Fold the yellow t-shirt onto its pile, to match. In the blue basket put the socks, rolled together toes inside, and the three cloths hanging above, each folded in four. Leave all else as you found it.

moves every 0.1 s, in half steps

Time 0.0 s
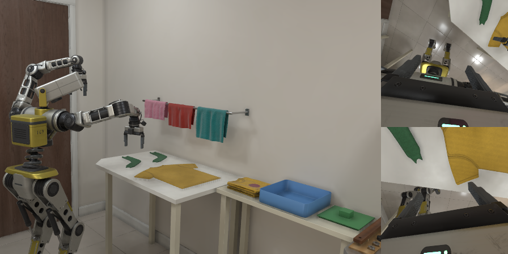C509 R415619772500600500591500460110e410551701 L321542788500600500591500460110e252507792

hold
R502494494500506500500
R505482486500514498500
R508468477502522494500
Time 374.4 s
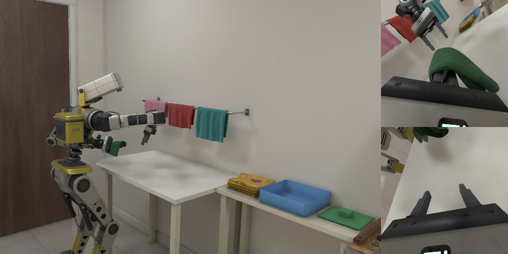C509 R424622816463593505514501599070e455567742 L386628820599500486491581442007e260624837

hold
hold
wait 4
R504502500504498498500 L499500508498496500500
R510504501510494495497 L499500518500492502500
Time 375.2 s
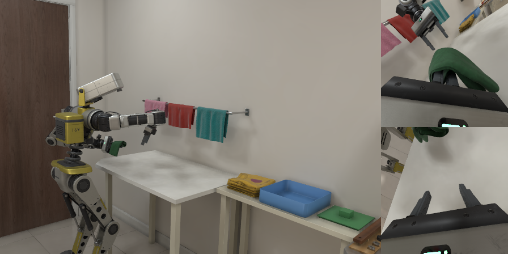C509 R424622816464593505514500599070e456567742 L386628821599500487492581442007e260624836

R514504501515488493500 L498502528500488502500
R516506501519486491500 L499502534500484502500
R514508503519486489500 L499504538500482504500
R512506503519486487496 L499502536500484504500
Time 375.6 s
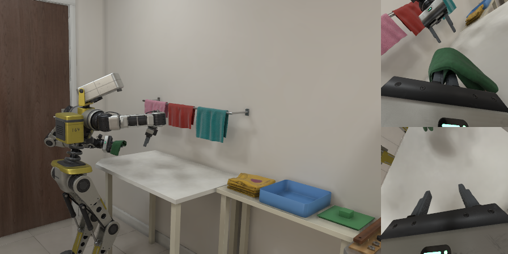C509 R427624816469594514504487599067e456568737 L386628827600502497497581442007e259625832

R510506505521484488500 L497502536500484504500
R508506505521484490500 L497502534500482504500
R506506504519486489500 L499502534500482502500
R502504504519486489496 L502504532500482502500
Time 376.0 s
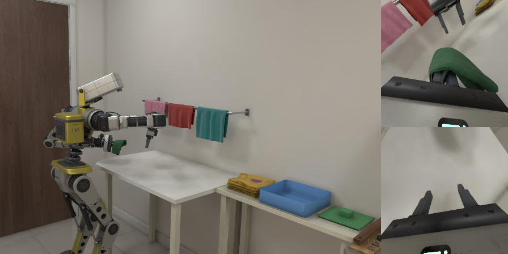C509 R429625817475594525491472596063e457569733 L385629835599505509502581442007e258627828

R498502504520488495500 L502504532500482504500
R496502506522492504500 L500504530500482504500
R489502511523496512500e502516474 L500506530498484506500e508506499
R481500515523496514496 L502508528495486510500e509502513
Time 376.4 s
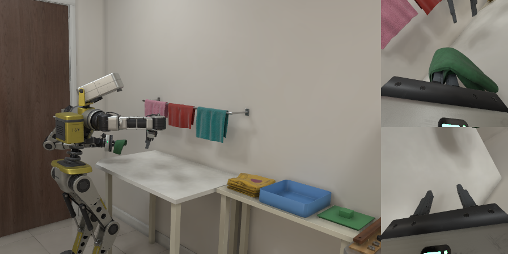C509 R428625819471588538485457589059e458572727 L385630842597508522506581442007e260629825

R473500518521496516500 L502506528495486510500
R466500522521496516500 L500508526497486510500
R460500525523496516500 L500510526495486510500
R456498529523496516496 L502510526495488512500
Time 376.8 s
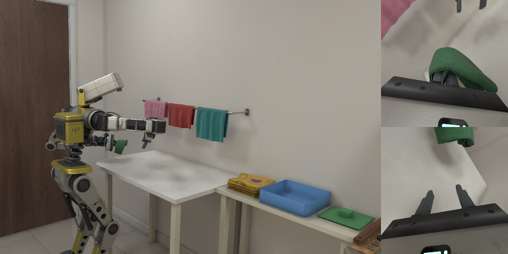C509 R421625823461577550488442581055e458577725 L386632847594516531506580441007e262630827

R450498530523496516500 L502512526495488512500
R443498532521496516500 L502514524495486510500
R439496536523496516500e496524524 L502514522495486510500
R437496537523496516496 L500512522495486512500e519508515
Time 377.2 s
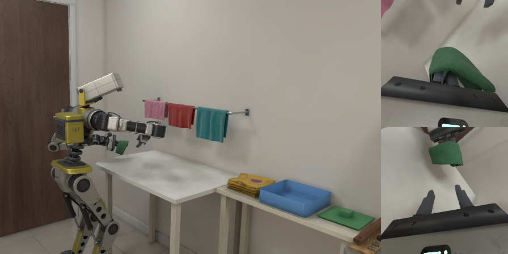C509 R409625830451563560494429570051e457583728 L386635853589524539505579439007e266633828

R439496534521496514500 L501512520495488510500e517504519
R443496532517496511500 L503512518497490508500e517504513
R452496527515498509500 L503510514498492506500e516506507
R464498519511500509500 L501506510498492506500e512504507
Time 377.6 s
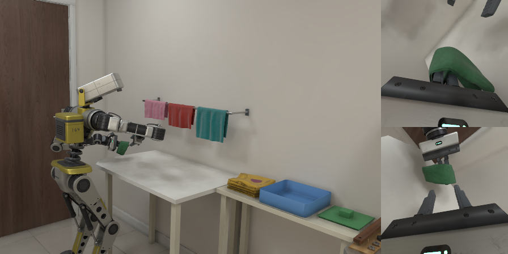C509 R397624837444550566499420559047e456589734 L386637857584531545505578437007e269633832

R481498509 L500504504e508502505
R494498504 Le502500500
hold
hold
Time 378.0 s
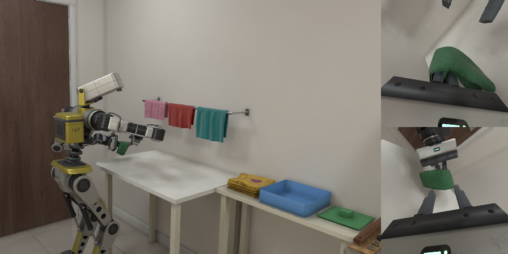C509 R395624838443547567501418558047e455590736 L386637857582532547505578437007e270634832

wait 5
R492502503500498498500
R483502509498498498500
R477502514494498498500
R473502518494498496500
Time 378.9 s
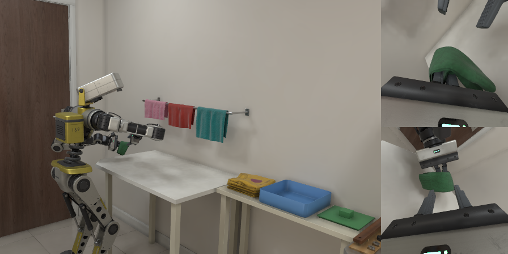C509 R392624840443549566499419559047e455589739 L386637857582532547505578437007e270634832

R472502520494496496500
R476502520494498496500
R480504521494498498500
R482506521496498498500
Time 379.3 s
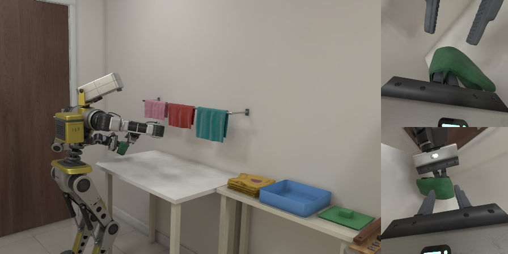C509 R386624844443553563495422562047e453587747 L386637857582532547505578437007e270634832

R486514523
R490522523
R492524525
R494522526
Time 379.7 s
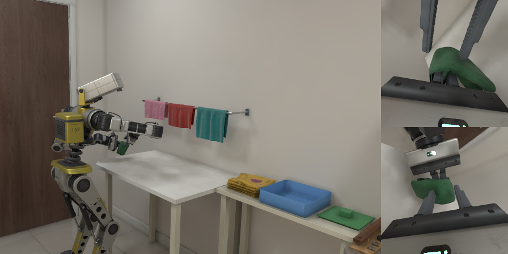C509 R384628849443554562494422563047e451589753 L386637857582532547505578437007e270634832

R497516520
R499510514
R499504508
hold
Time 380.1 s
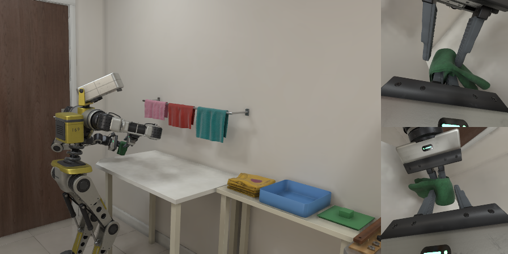C509 R383631852443554562495422563047e449591756 L386637857582532547505578437007e270634832

R502502500
hold
hold
L500500500
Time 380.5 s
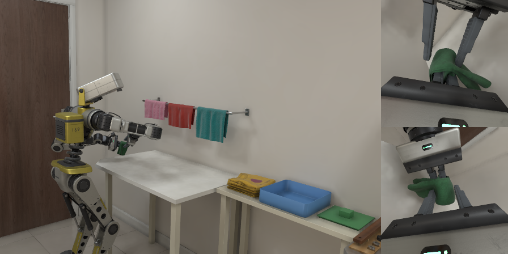C509 R383631852443554562495422563047e449591756 L386637857582532547505578437007e270634832

hold
hold
hold
hold
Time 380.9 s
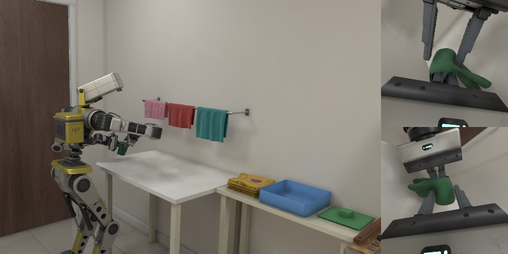C509 R384631852443554562495422563047e449591756 L386637857582532547505578437007e270634832

hold
hold
hold
hold
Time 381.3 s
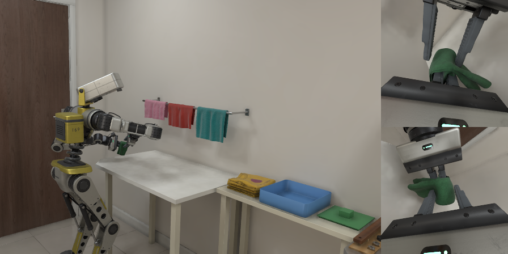C509 R384631852443554562495422563047e449591756 L386637857582532547505578437007e270634832

hold
hold
hold
hold
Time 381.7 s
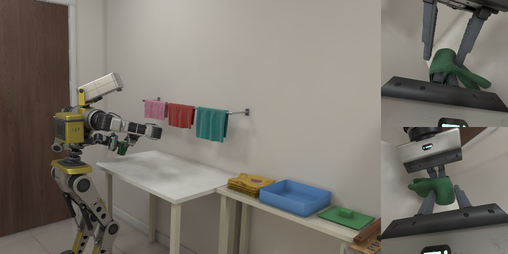C509 R384631852443554562495422563047e449591756 L386637857582532547505578437007e270634832

R500502500500500500492
R500502498500502498484
R500504498
R500502498500500500490
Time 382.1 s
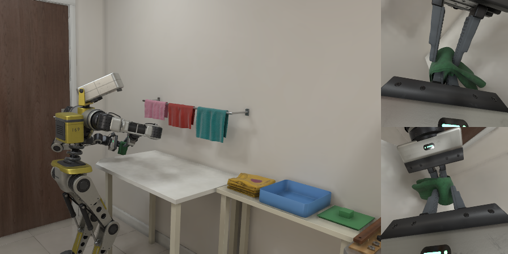C509 R384632852444555562494422563031e449591756 L386637857582532547505578437007e270634832

R500504498500500502490
R500502498500500500490
R500504498500500500490
hold
